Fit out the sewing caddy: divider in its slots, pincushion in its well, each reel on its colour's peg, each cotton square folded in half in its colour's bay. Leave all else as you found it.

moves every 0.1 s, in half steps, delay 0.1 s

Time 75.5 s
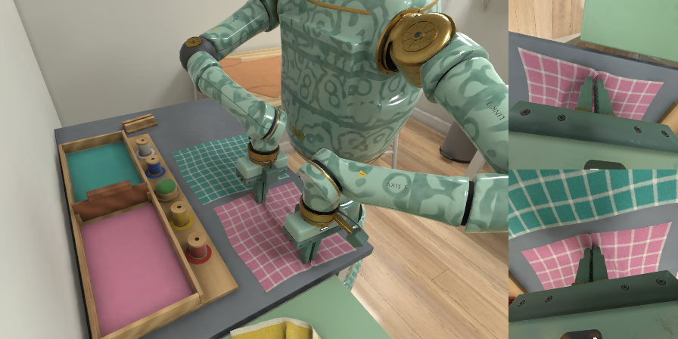C538 R509636394500600500587500549002e468568451 L533636349500600500412500452006e597563320

hold
hold
hold
L500502500500500500497
hold
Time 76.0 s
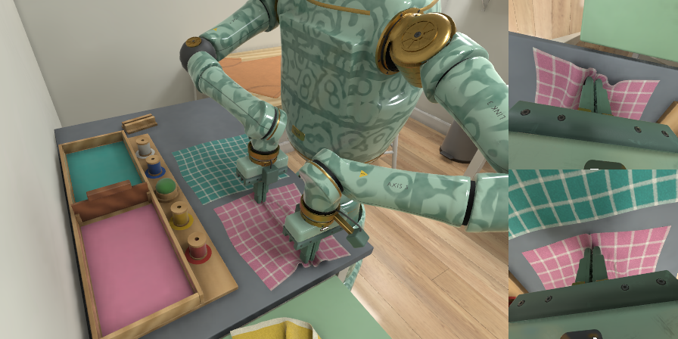C538 R509636394500600500587501549002e468568451 L533636349499600500412500452002e597563320

hold
R498468499e494488502 L499470498
R496432499 L497434497
R494404500 L495404497
R493394498 L495394497499500498500
R488388495 L489388493
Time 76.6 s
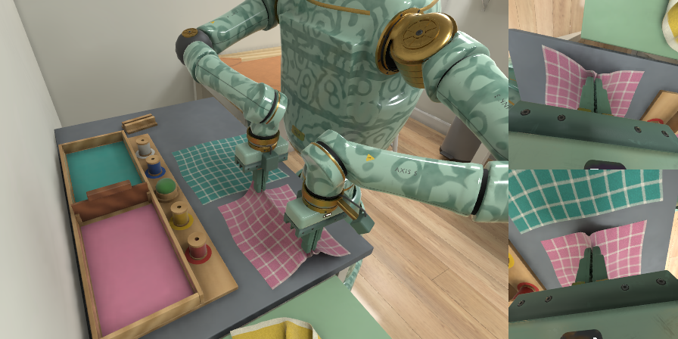C538 R508624393499600499587501549002e466561451 L532624349499600500412499452002e598558319

R483392492502498499500 L484390488
R464400486500498500500e490436503 L466398485498498501500
R442414480497498505500e488442510 L444412481497498503500
R415442475492500515500e488450514 L417440475491500513500
R397468468487500527500e489460518 L397464468485500525500
